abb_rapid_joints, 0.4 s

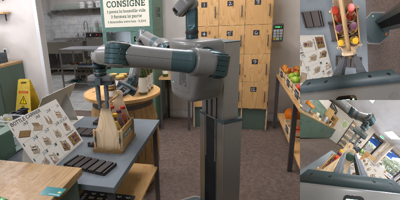R joints 19 104 -84 123 39 61 159, 340 -379 271, 59 81 0, 71 -51 49, 31. L joints 101 -5 -98 92 -79 81 -31, 491 -170 271, -1 0 -100, -81 59 0, 29. Torso joints 747. Base. Camera 816 1316 724, -35 -89 -28, -92 38 -5
T_ROB_R: MoveAbsJ [18.8,104.1,-83.8,122.9,39.4,60.7,158.9], vmax, fine, tool0;
T_ROB_R: g_MoveTo 30.5;
T_ROB_L: MoveAbsJ [100.9,-5.1,-97.8,91.5,-79.0,80.7,-30.9], vmax, fine, tool0;
T_ROB_L: g_MoveTo 28.7;
Set_torso [747.2];
Set_base [0.0,0.0,0.0];

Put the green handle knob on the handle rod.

T_ROB_R: MoveAbsJ [18.8,104.0,-83.7,123.0,39.5,60.5,159.0], vmax, fine, tool0;
T_ROB_R: g_MoveTo 40.6;
T_ROB_L: MoveAbsJ [100.8,-5.1,-97.7,91.6,-79.0,80.5,-30.9], vmax, fine, tool0;
T_ROB_L: g_MoveTo 0.0;
